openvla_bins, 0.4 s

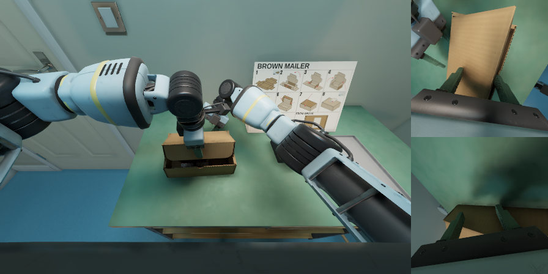R -17 -19 612, -54 72 44, 84 43 33, 70. L -21 21 462, 9 51 86, 6 86 -52, 71. Base. Head 0 50. Camera 502, 0 -65 -76

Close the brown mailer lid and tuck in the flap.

128 128 128 128 128 128 163 128 145 143 130 129 127 181 128 128 128 128 128
